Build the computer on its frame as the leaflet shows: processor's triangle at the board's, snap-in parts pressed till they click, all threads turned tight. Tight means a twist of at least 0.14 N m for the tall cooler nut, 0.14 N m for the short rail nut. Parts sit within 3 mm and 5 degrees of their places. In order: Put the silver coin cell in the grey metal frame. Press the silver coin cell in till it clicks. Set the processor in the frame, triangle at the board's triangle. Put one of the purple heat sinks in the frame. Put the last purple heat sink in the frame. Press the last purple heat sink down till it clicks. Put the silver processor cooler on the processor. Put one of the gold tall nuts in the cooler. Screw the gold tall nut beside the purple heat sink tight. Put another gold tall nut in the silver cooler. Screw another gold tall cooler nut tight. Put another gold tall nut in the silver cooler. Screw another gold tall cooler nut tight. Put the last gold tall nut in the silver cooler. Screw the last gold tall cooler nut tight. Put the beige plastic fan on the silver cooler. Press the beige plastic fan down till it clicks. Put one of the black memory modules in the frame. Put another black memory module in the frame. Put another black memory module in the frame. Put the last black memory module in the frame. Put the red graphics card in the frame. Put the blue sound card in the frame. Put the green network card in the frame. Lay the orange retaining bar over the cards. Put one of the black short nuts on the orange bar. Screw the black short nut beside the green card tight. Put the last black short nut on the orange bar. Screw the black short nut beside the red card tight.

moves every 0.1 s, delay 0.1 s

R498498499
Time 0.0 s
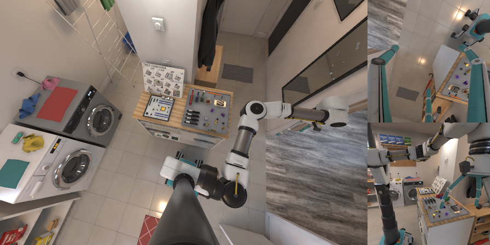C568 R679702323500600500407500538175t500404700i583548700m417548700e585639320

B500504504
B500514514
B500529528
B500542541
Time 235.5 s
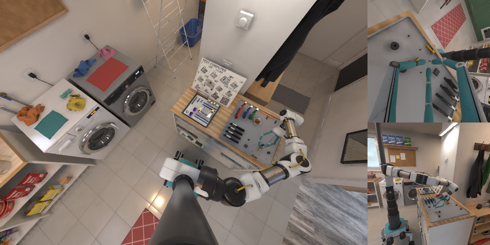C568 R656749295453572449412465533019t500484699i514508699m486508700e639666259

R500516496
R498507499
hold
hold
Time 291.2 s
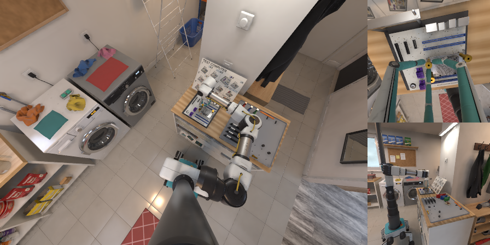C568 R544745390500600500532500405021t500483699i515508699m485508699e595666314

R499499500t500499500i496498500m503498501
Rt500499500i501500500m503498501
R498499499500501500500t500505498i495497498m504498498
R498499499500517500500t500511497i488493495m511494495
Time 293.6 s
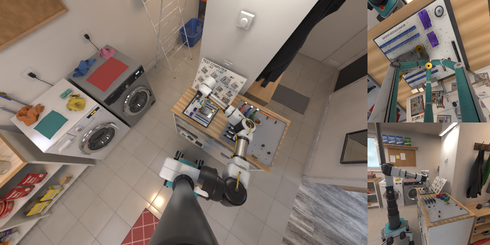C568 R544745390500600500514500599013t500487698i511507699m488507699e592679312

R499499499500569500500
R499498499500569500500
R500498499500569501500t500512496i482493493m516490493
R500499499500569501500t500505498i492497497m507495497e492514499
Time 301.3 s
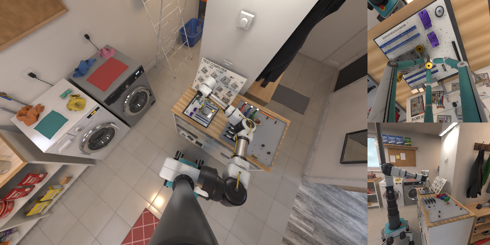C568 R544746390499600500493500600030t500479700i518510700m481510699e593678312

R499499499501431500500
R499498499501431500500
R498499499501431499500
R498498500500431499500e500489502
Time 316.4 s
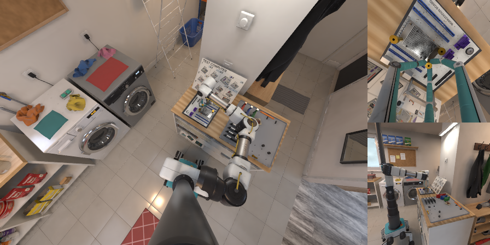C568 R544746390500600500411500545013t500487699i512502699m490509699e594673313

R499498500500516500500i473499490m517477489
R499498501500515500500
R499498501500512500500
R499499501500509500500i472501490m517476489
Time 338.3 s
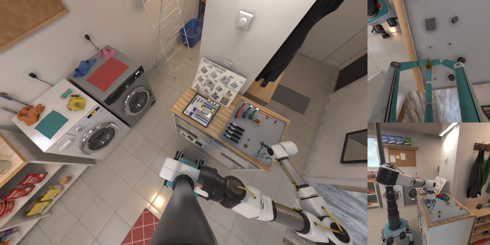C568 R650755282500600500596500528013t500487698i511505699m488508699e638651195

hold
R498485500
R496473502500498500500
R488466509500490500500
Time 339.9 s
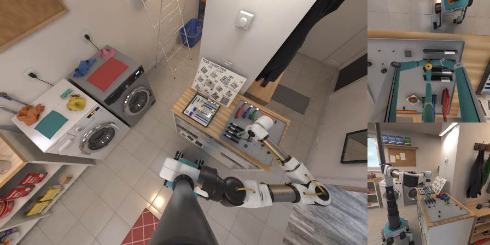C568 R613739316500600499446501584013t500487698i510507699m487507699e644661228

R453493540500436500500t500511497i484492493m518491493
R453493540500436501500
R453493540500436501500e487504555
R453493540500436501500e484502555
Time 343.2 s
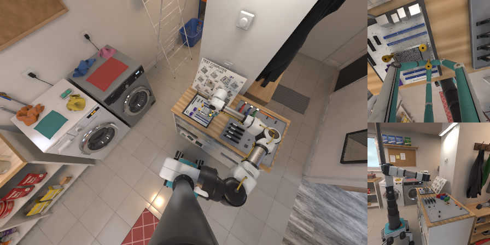C568 R559745365499600499515499401013t500487699i510506699m488508699e618670295

hold
hold
R499499499500521500500t499511496i482492493m519489492
R499499499500543500500
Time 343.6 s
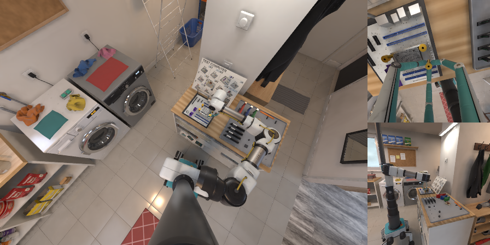C568 R559745365500600500514500401013t500488699i510507699m488508699e618670295

R499499500500559500500t499511496i480492492m520488491
R499498500500563500500e499506499
R498498500500563500500
R498498500500563500500
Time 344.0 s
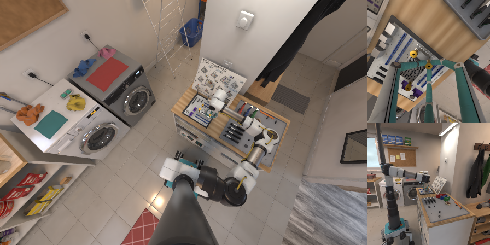C568 R559745365500600500448500414013t500488698i511506699m488509699e618673294

R498498500500564500500
R499498500500564500500
R499498500500564500500
R499498501500564500500
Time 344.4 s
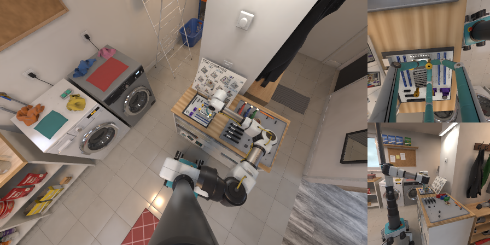C568 R559745365500600500403500474013t500488698i511506699m489509699e617676294

R499498501500564500500e498508499
R499498501500564499500i479493492m519486491
R499498501500564499500
R499498501500564500500
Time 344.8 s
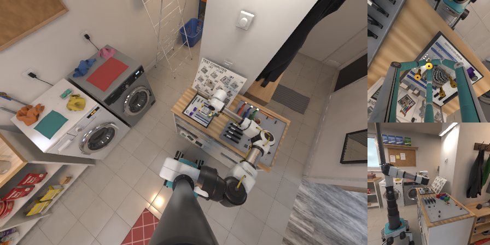C568 R559745365500600500413500549013t500488699i512506699m489508699e616680294

R500498501501564500500
R500498501501564500500
R500498501500564499500i478495491e497510498
R500498501500564500500
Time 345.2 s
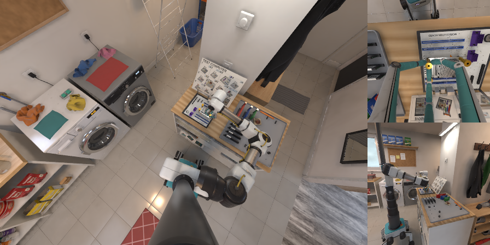C568 R559745365500600500472500596013t500487699i511506699m489508698e615684293

R501498500500564500500e500502499
R501498500500564500500e502498499
R501498500500564499500i479495492m518488492
R501498500500564499500e499503499
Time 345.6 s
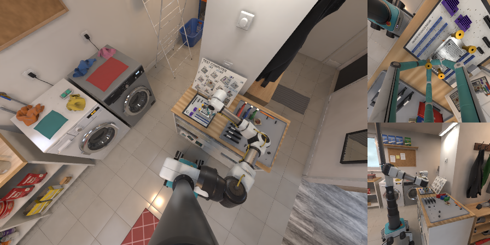C568 R559745365499600500547501588013t500487699i511506699m489507699e614686293

R500498500500564499500e502498499
R501498499501564500500t500509497i484496494m514491494
R501498499501564500500t500503499i495499498m505497498e500503498
R500498499500556500500t500499500i501500500m500501500
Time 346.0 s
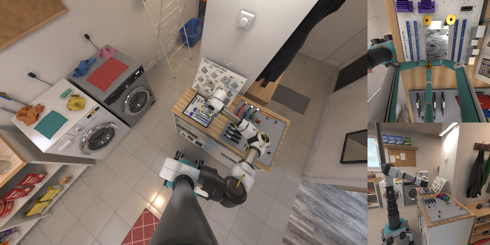C568 R559745365500600500595500530014t500486699i511506699m488507699e614686293

R500498499500519500500i501501500m499501500
R499499499500477500500t500499500i501502500m498501500
R499499499500446499500t500498500i501502500m498501500
R499499499500434499500t500496500i505503500m496502500e506485502
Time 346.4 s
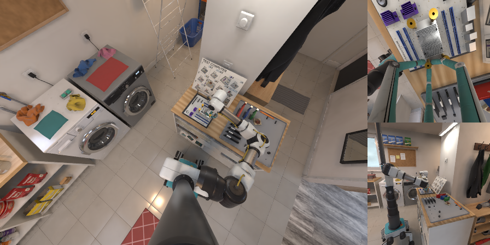C568 R559745365500600500599500517019t500483699i513507699m487509699e614688292

R499499500500431500500t500495500i505503500
R499499500500431500500t500497500m497501500
R498499500500432500500
R498499499500432500500e505486501
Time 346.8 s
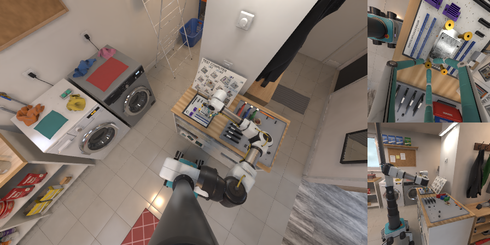C568 R559745365500600500554500584029t500479699i518510699m483510699e616683293

R499498499500431500500
R499498499500431500500
R499499499500431500500
R498499500500431499500
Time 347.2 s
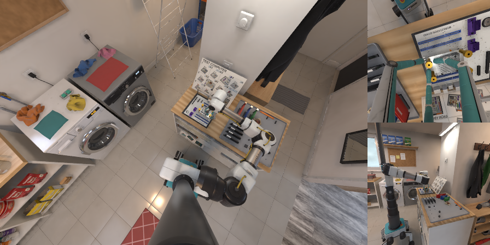C568 R559745365500600500475500597029t500479699i518510699m482511699e617678294

R498499500500431499500
R498498500500431500500e503487502
R498499499500431500500
R499499499500432500500
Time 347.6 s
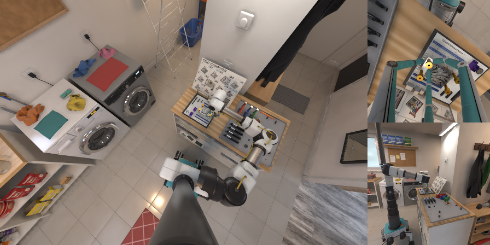C568 R559745365500600500411500546029t500479699i518510699m482511699e618675294

R499499499500432500500
R499498500500431499500
R499498500500431499500e502488501
R498499499500431500500
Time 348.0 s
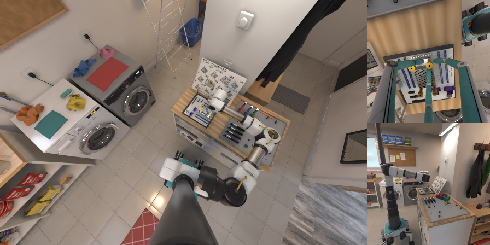C568 R559745365500600500406500465029t500479699i518510699m482511699e618671295

R498499499500431500500
R499500499500431500500
R499499499500431500500
R499498500500432500500t500502500i498499500m501499500
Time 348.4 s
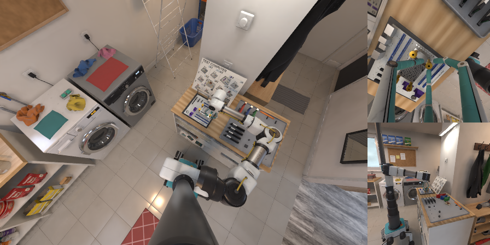C568 R559745365500600500463500407029t500479699i518510699m482511699e618668295

R499498500500432500500t500504500i496498500m503498500e502490500
R499499499501435500500t500504500
R499499499501454500500t500504500i496498500m503498500
R499499499500476500500t500504500i496498500m503498500
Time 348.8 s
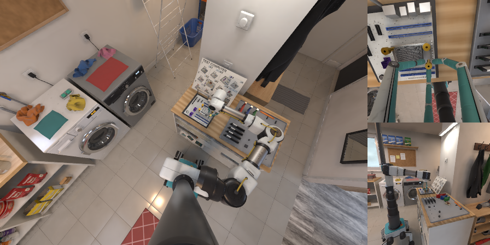C568 R559745365500600500541500409022t500483699i515508699m485509699e619665296

Rt500504500i496498500
Rt500499500i496498500m499501500
Rt500501500i499500500m501500500
R498499499500504500500t500507498i493496497m509495497
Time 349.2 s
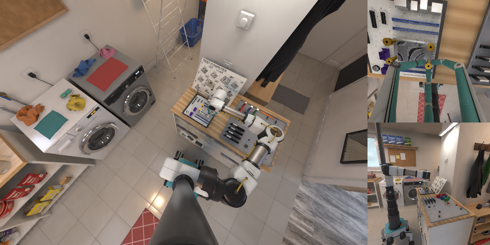C568 R559745365500600500552500415018t500484699i511507700m485508699e619664296

R498499499500523500500t500512496i487492494m514492495
R498499499500545500500t500509497i489493496m511493496
R498499499500561500500t500510497i487493495m512492496
R498499499500567500500m511492496e500505499
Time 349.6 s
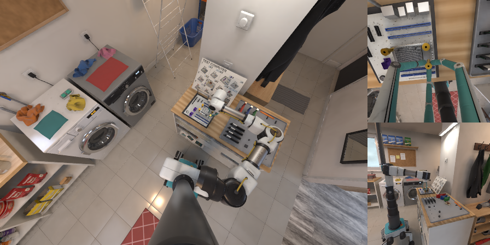C568 R559745365500600500521500402015t500486699i511506699m487508699e619665295

R497499499500569499500i486492494m512491495
R497499499500569499500t500512496i484491493m514490494
R497499499500569500500t500513495i482490492m515489493
R497499499500569500500t500514495i481490492m516488493
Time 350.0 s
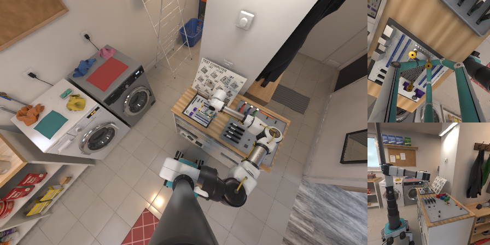C568 R559745364500600500442500418014t500486699i511506699m488508699e618668295

R497499500500569500500
R497499500500569500500
R498498500500569500500e500507498
R498499500500568500500
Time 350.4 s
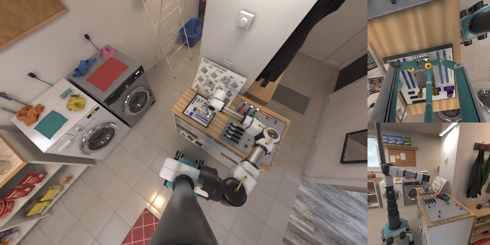C568 R558745364500600500401500488013t500486699i510506699m488508698e618672295

R498499500500568500500
R498499500500569500500
R499499500500569500500
R499499500500569500500e499509497
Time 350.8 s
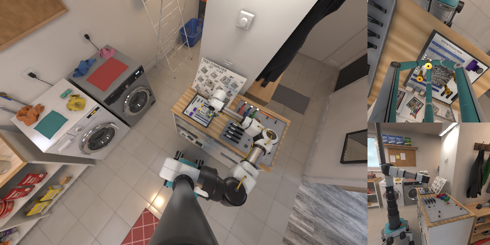C568 R558745365500600500424500565013t500486699i510506699m488508699e617675295

R499499500500569500500
R499499499500569500500
R499499499500569500500i483489492m515488493
R499499499500569499500
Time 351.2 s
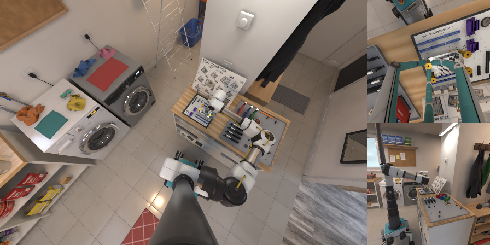C568 R558746365500600500497500600014t500487699i510506699m488508699e616679294

R499499499500569500500e498511498
R499499498500569500500
R499499498500568500500
R499499498500568500500t500511496i487491494m511490495
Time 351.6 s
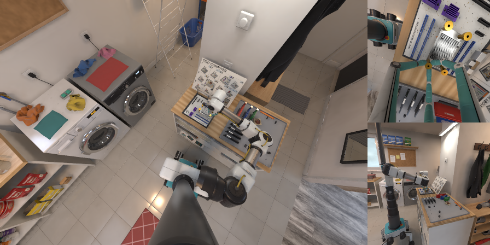C568 R558745365500600500572500569014t500487699i510506699m488508699e615683293

R498499498500569500500t500504499i495497499m504497499
R498498498500561500500t500499500i500501500m499500500e496511498
R498499498500523500500t500499500i500501500m499500500
R499499499500478499500t500498500i500501499m498500500
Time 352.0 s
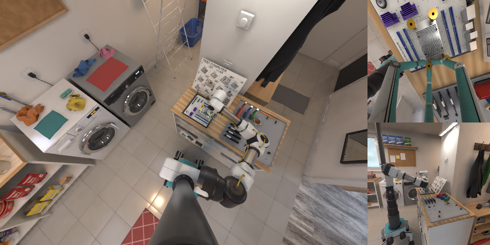C568 R558745364500600500600500499017t500486699i513507700m487509699e613688292

R499499499500446499500t500497500i500501499m498501500
R499499499500434500500t500495500i504503499m496502500
R498499499500432500500i506503500e506484501
R499499500500432500500t500497500
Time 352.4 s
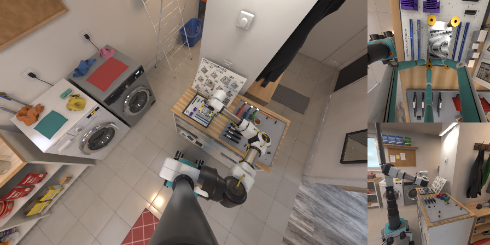C568 R559745364500600500583500555025t500481699i516510699m484510699e615685293

R498498500500431500500i502500501
R499499500500431500500m499500500
R499499500500431500500
R499499499500432500500t500500501
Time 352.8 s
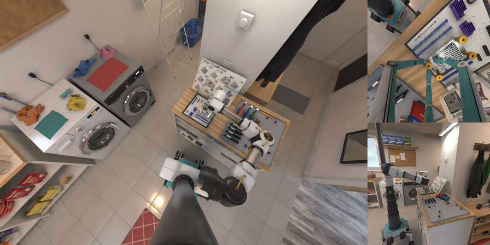C568 R558746365500600500515500599030t500479699i519511700m482511699e616681294

R499499499500432499500e504486502
R499499499500431499500
R499498499500431499500
R498498499500431500500
